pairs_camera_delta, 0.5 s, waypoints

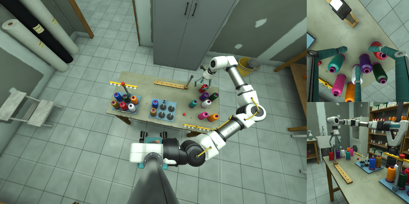R 425 -151 976, 0 37 93, 100 -7 3, 65, tips 0 -39 200, 34 20 200, -34 20 200. Base. Camera 1033, -1 -36 -93

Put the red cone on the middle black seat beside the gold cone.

position x=+91 y=-23 z=+27 rotation rx=+0.2 ry=+0.4 rz=-0.1 grip=+1 thumb thumb_x=+0 thumb_y=+0 thumb_z=+0 index index_x=+0 index_y=+0 index_z=+0 middle middle_x=+0 middle_y=+0 middle_z=+0 | base forward=+0 left=+0 turn_left=+0.0
